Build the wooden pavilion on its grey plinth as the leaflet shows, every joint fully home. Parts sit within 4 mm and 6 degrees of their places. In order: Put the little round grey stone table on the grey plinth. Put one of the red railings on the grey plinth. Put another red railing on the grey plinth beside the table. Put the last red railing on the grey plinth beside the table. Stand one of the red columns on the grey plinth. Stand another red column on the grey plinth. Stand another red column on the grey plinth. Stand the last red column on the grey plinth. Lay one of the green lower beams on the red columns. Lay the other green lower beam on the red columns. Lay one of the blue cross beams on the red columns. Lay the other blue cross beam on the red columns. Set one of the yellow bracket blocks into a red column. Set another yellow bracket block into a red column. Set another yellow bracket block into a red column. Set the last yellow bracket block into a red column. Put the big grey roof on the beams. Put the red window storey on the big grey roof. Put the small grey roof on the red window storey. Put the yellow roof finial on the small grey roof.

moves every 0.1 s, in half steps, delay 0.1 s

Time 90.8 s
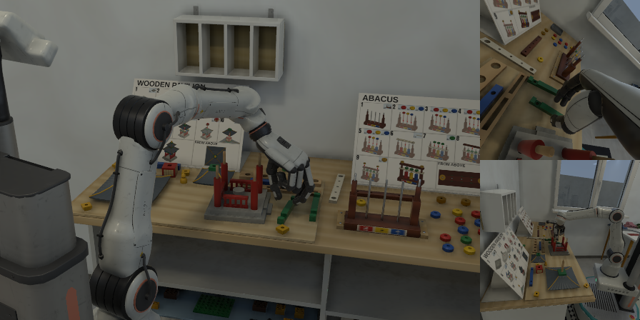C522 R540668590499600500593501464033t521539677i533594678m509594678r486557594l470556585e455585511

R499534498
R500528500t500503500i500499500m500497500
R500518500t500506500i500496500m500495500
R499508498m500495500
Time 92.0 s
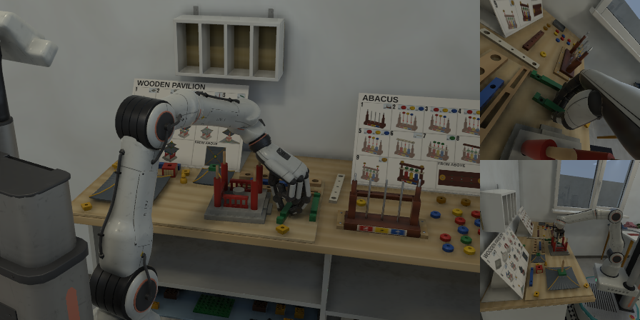C522 R540675590499600500593501464016t521547677i534584679m509585678r486557594l470556585e456585513

Rt501517495i499495497m499491497r500500496l501500496
Rt502520494i499491497m499490496
R501496497r500500496l501501496
R501482497r500500496l501501496
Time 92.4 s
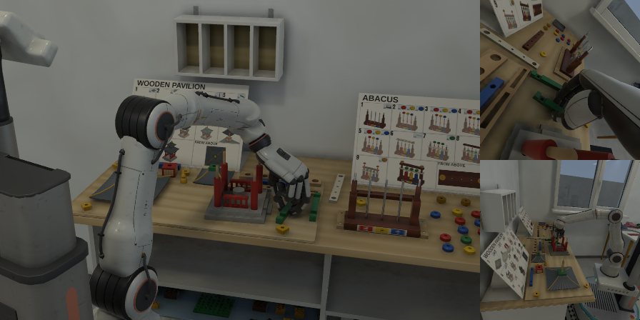C522 R540675590499600500593501464013t522550676i534585678m509583678r486557590l470556581e456585513

R500464500t501518494r500500496
R498442501r500501496l500501497
R497428499r500501496l500501497
R494412499
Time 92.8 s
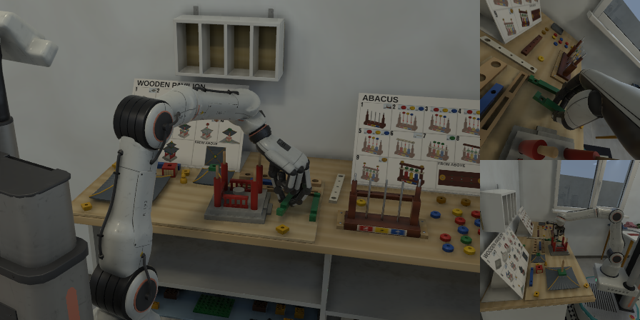C522 R540666591500600500593500464013t522550676i534584678m509583678r486557585l470557577e456585511

R492404498500498500500r499501496l500501497
R487400501500496500500
R481404503500494500500
R473412505500492500500i498491497r500502498l500501498
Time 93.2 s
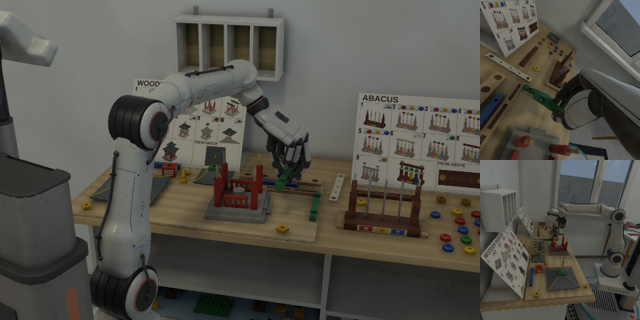C522 R538646591500600500594500465013t522550676i534584678m509583678r486558581l469559574e454584509

R464430506500490500500
R451452509499486498500
R444474512499484498500r499502499
R439492512500482500500
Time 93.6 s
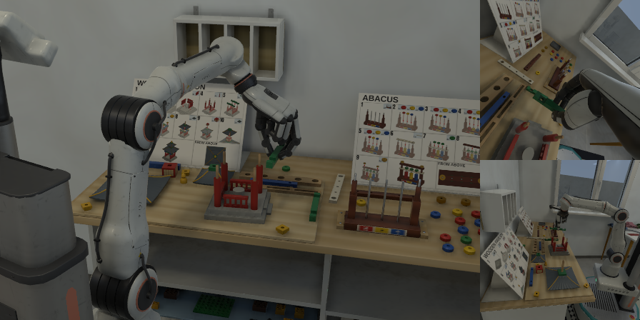C522 R531633592501600500596499472013t522550676i533585678m509583678r486560580l469560572e451583506

R443502510500482500500
R459508507501488502500
R477512505501494502500
R491510501
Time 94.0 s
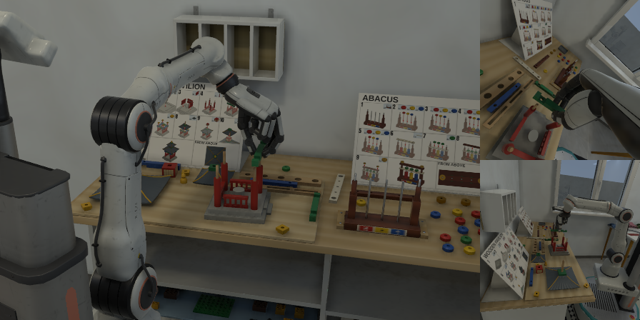C522 R520633595502600500599498484013t522550676i533585678m509583678r485561579l469560572e447582500

hold
hold
hold
R499504498498496501500
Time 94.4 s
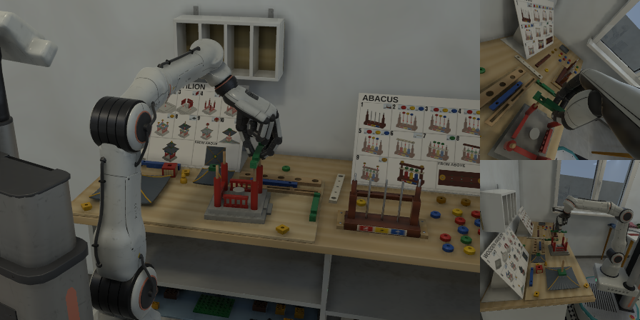C522 R518635595501600500599499484013t522550676i533585678m509583678r485561579l469560572e447582500

R497508499496494500500
R497508499
R500506500
R502506499
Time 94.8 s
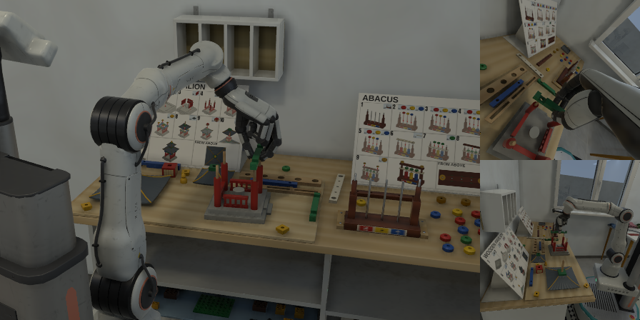C522 R518636595501600498599499487013t522550676i533585678m509583678r485561579l469560572e447582500

R501506497
R499506498t500517494
R499506498
hold
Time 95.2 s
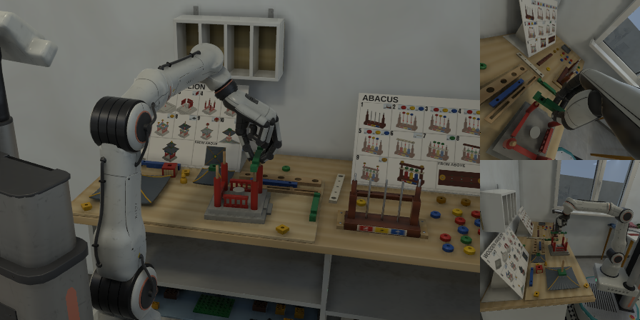C522 R518638595501600498599499487013t521550676i533584678m509583678r485561579l469560572e447582500

hold
hold
R500504500
R500512500
R501520497499502498500
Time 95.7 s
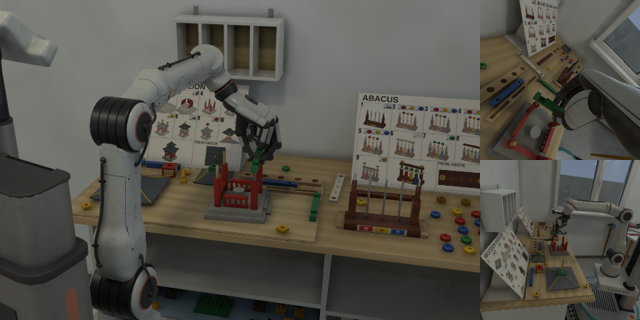C522 R518638595501600498599499487013t521550676i533584678m509583678r485561579l469560572e447582500

R501526497
R499528498
R500524500
R499516498
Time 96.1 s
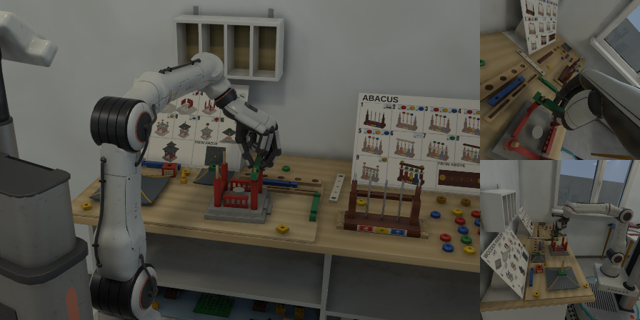C522 R518644595502600498599498486013t521550676i533584678m509583678r485561579l469560572e447582500

R501510497t500513496i499493498m500493497
R501504497t500504499i500498499m500497499
Rt500499500i500501500m500501500
R500502500t500499500i500502500
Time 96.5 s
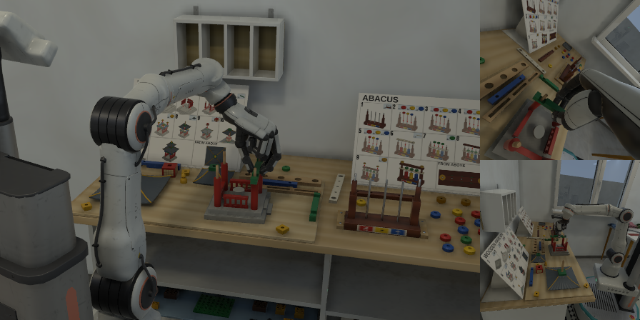C522 R518647595502600498599498486013t521549676i533584678m509583678r485561579l469560572e447582500

Rt500499500i500502500m500502500
Rt500498500i500503500m500503500
Rt500494500i500506500m500507500r500499502l500499502
Rt500493500i500506500m500507500
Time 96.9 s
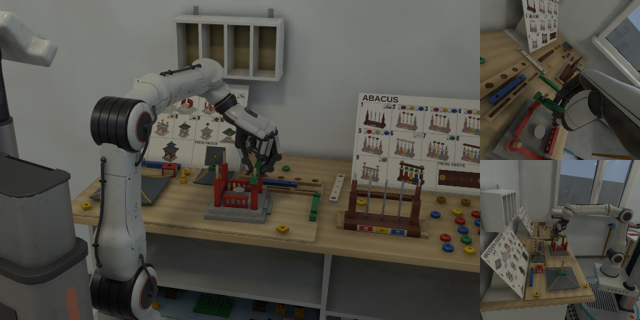C522 R518647595502600498599498486018t521547676i533587678m509586678r485561579l469560572e447582500

Ri500504500r500497509l501497507
Rr500498506l502496507
R501490497r501497506l501498508
R501474497r501498505l501499505
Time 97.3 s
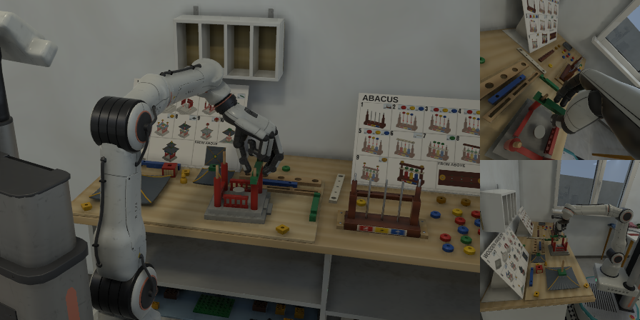C522 R518647595502600498599498486031t521541676i533592678m509593678r486558586l469556578e447582500

R509458499r500498504l500501504
R522450498r500500503l501500503
R538458497501502502500t501499500i500501500m500501499r500501502
R557474497501504502500r500501502
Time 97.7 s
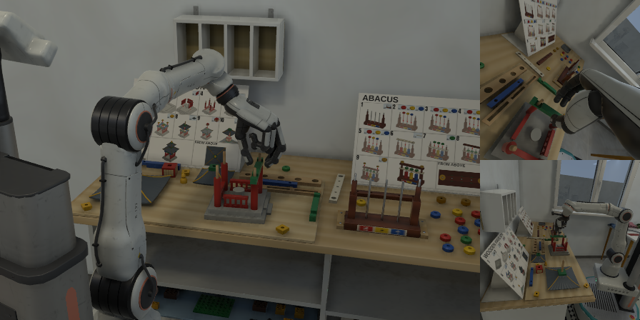C522 R520640595502600498599498486031t521540676i533592678m509593678r486556591l469556584e447582501

R574502498501504502500m500501500
R589526498503506501500
R592544496502506499500
R589552496502506499500r500500501
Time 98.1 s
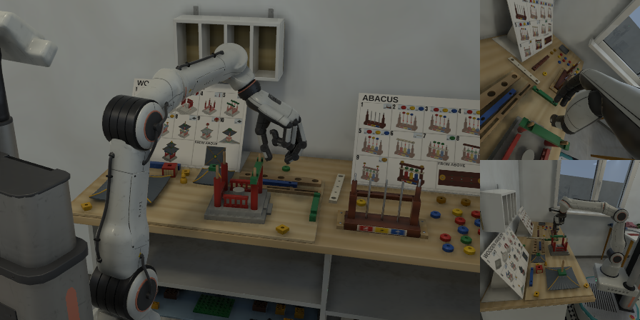C522 R536639595500600499598500483033t521539676i533593678m509594678r486557593l470556585e452583507

R586562498
R576566497503504498500
R562568497502504496500
R543566497501504497500
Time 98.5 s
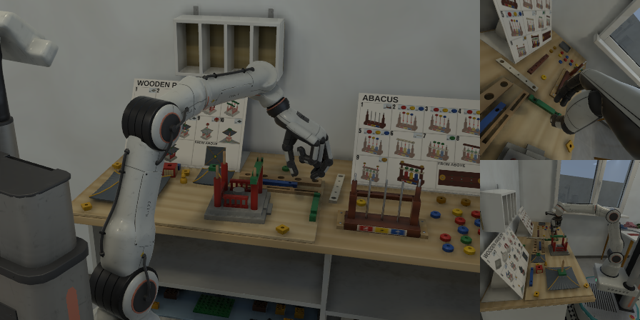C522 R554652595499600499598501479033t522539676i533593678m509594678r486557594l470555585e460586514

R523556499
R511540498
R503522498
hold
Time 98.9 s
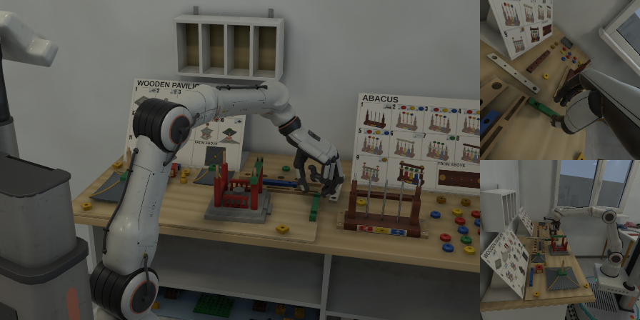C522 R560664595499600499598501478033t522539676i533593678m509594678r486557594l470555585e464588517

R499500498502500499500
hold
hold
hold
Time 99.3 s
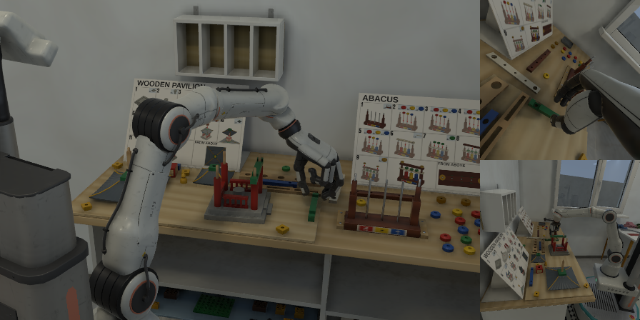C522 R560665595499600500598500478033t522539676i533593678m509594678r486557594l470555585e464588517

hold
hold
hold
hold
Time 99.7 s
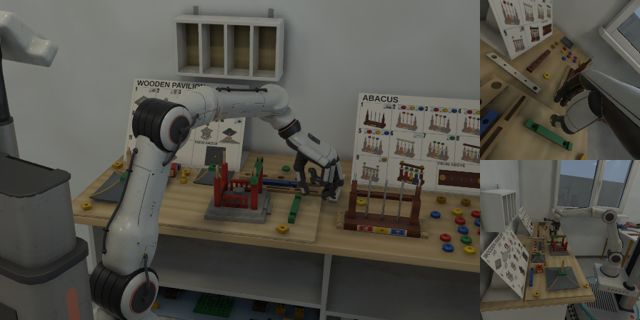C522 R560665595500600500597500478033t522539676i533593678m509594678r486557594l470555585e464588517

hold
hold
R490488499i500501500
R476478499500502500500t500505499i500499500m500497499r500500499l500500499
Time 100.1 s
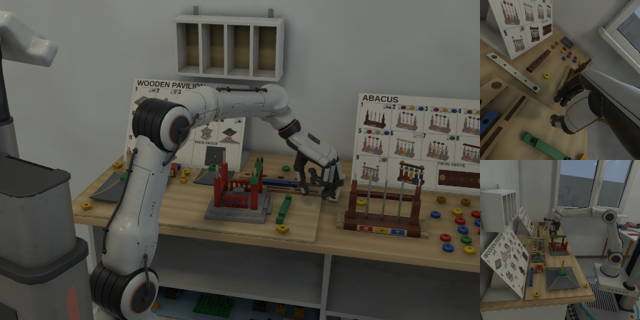C522 R560665595499600500597500478033t522539676i533593678m509594678r486557594l470555585e464588517

R451480500500504500500t500502500m500498500r499500500
R428490503500506500500t500503500i500499500
R423502501t501508498i499496499m500496499r500501497l500500497
R430508501500504500500t500499500i500501500m500499500r500501500l501500500
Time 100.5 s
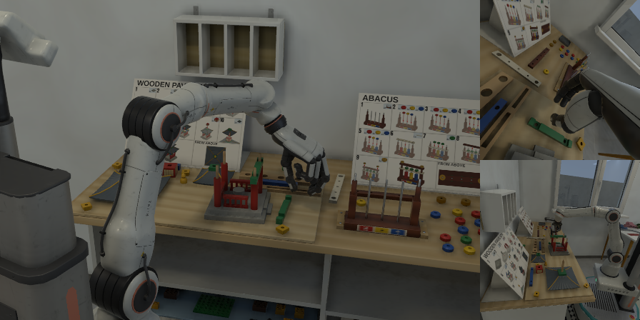C522 R551662595500600500597500475029t522542676i533593678m509592678r486557593l470556584e459586514

R451514500t500505499i500497500m500497499r500501499l501500499
R474516500499502503500t499495502i501501501m500502501r500500502l500500502
R489510497t500501500m500499500l500500501
Rt499496501i500501500m500502501
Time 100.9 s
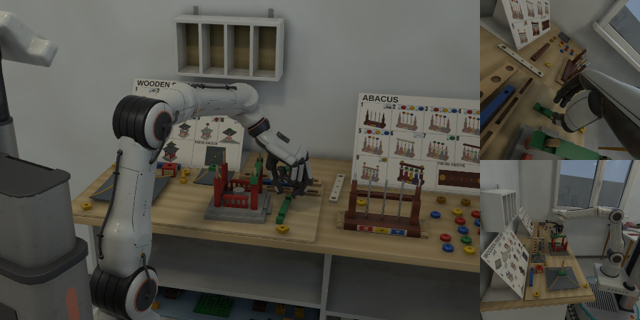C522 R540665596500600500596500473025t522544676i534591678m509590677r486557593l470556584e455585512

Rt500498500
hold
R499500498
R497506499
R496514498i500499500
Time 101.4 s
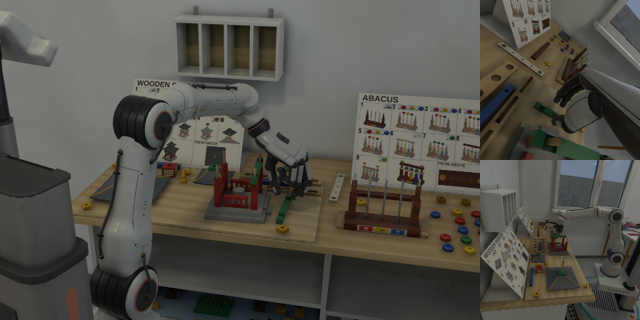C522 R540665595500600500596500473028t521542676i533592678m509591678r486557594l470556584e455585512

R496526498
R499532498500500500500
R499532498
R499528498t500502500i500498500m500497500
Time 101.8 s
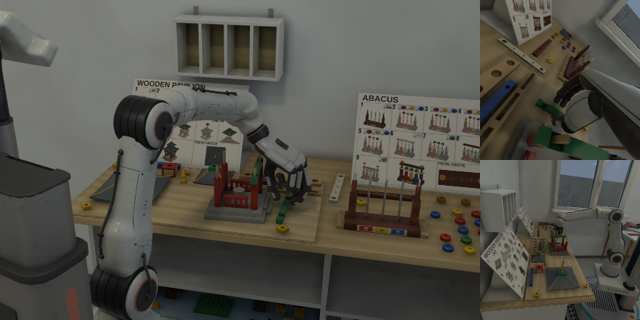C522 R539670595499600500596501473028t521542676i533591678m509591678r486557594l470556584e456585512

R499518498t500504500i500496500m500495499
R499510498m500494499
Rt500504500i500496500m500495500
Rt500503500i500496500m500496500
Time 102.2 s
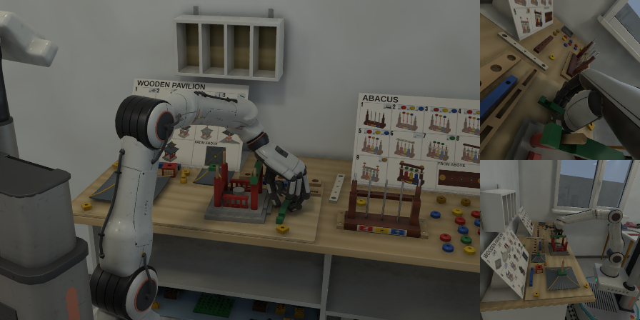C522 R539675595499600500596501473022t522545676i533588678m509588678r486557594l470556584e456585513

Rt500504500i500496500m500496500
Rt500501500i500496500m499500500
Ri500501500m500499500
Rt500507498i499498499m500497499r500500499l500500499
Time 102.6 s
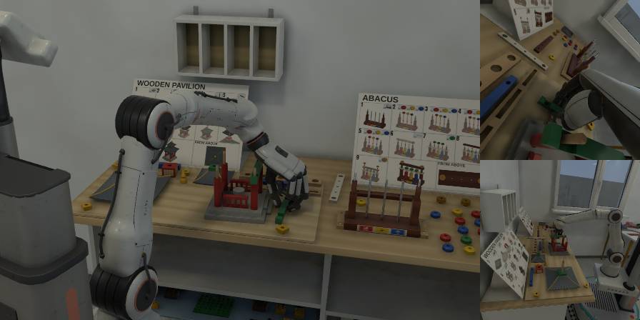C522 R539675595499600500596501473016t522547677i534584678m509584678r486557594l470556584e456585513

Rt501514496i499495498m500493497r500500496l501500496
Rt502519494i499491497m500491496l501501496
R501496497r500500496l501501496
R499480498t501517495m499491496r500500496l501501496
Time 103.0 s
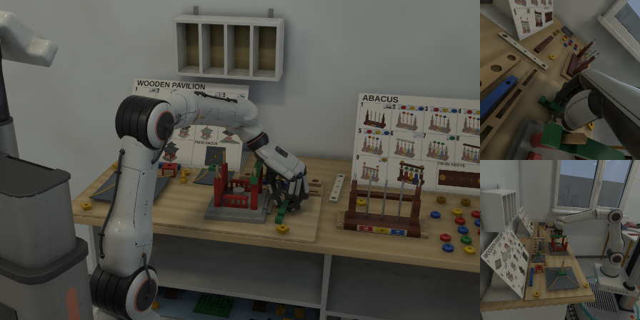C522 R539675595499600500596501473013t522549676i534584678m509583678r486557590l470556581e456585513

R499460498i498491497r500500496
R497438499r500501496l500501497
R494420499r500501496l500501497
R488406500
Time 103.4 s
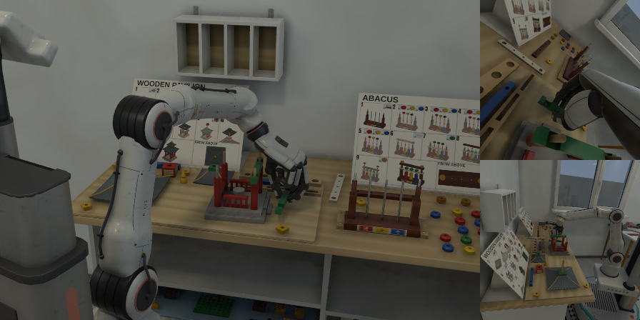C522 R539666595500600500596500473013t522549676i533584678m509583678r486558585l470557577e455585512

R482398502498498501500r499501496l500501497
R470398505
R459404507500496500500
R443414510500496500500r500502498l500501499
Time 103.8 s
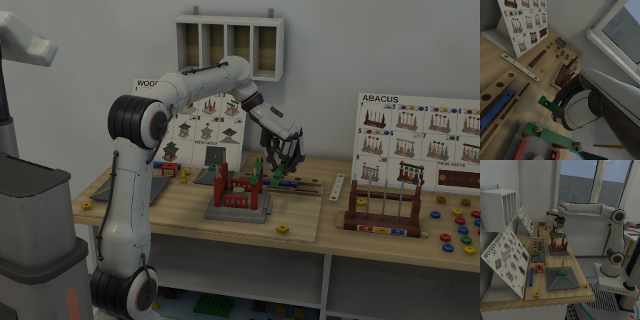C522 R534644596500600500596500474013t521549676i533584678m508583678r486558581l469559573e453584509

R428428513498494501500
R414450517498494501500
R405468517499492503500
R400486518499492503500
